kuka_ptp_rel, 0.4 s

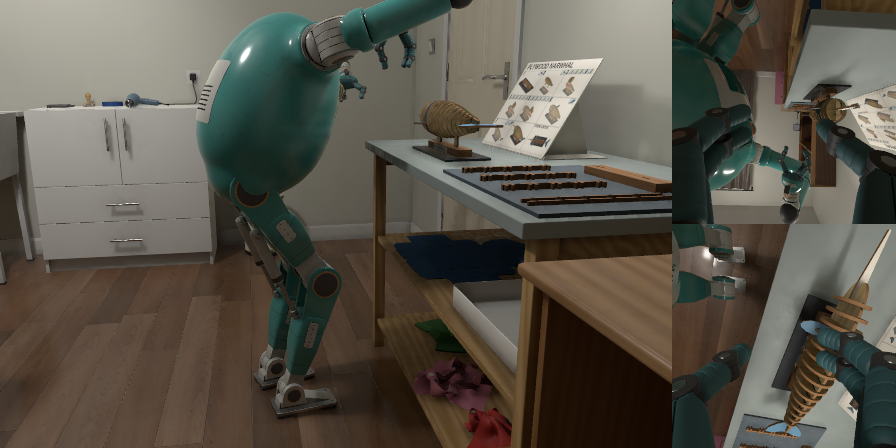R joints 126 62 -57 128 118 -99 92, 329 -93 1063, 8 1 -100, 99 13 8, 60, tips 0 -39 145, 12 38 146, -12 38 147. L joints 38 103 -29 95 -17 86 -18, 375 331 957, -21 -86 -47, 97 -24 1, 60, tips 0 39 146, 12 -38 147, -12 -38 146. Torso joints 406. Base. Camera -533 -1665 1017, 38 89 -24, 92 -39 -1

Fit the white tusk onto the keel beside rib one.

END
